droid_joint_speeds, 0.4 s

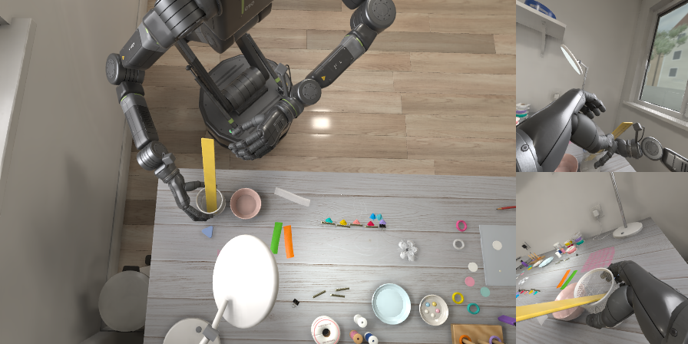R joints -29 32 39 109 75 -33 36, 380 -492 63, 67 55 -50, 64 -77 0, 78, tips 15 1 125, 21 93 125, 4 95 125, -12 92 122, -28 90 109. L joints 78 -2 -88 86 4 2 117, 343 -333 268, -45 -81 -37, -60 58 -54, 45, tips 15 -17 124, 21 -77 125, 4 -77 125, -12 -78 122, -28 -80 110. Torso joints 245. Camera 563 -466 1056, -15 14 -98, 69 73 0

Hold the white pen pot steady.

[-0.06, 0.00, 0.07, -0.01, 0.12, -0.01, -0.09, 0.00, 0.000, -0.040, -0.006, 0.000, 0.035, -0.005, 0.000, 0.035, -0.005, 0.000, 0.032, -0.002, 0.000, 0.037, -0.020, 0.09, 0.15, -0.01, 0.09, 0.06, 0.06, 0.04, 0.53, 0.000, 0.000, 0.000, 0.000, 0.000, 0.000, 0.000, 0.000, 0.000, 0.000, 0.000, 0.000, 0.000, 0.000, 0.000, 0.000]
